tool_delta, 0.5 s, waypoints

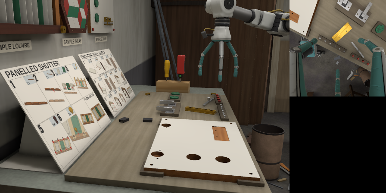R 314 182 1157, 0 100 0, 18 0 98, 158, tips 0 -85 200, 74 43 200, -74 43 200. Base. Camera 360, 0 23 97, 100 -1 0

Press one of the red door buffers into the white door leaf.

R477610568500500500461t500522500i482489500m518489500 B500500500
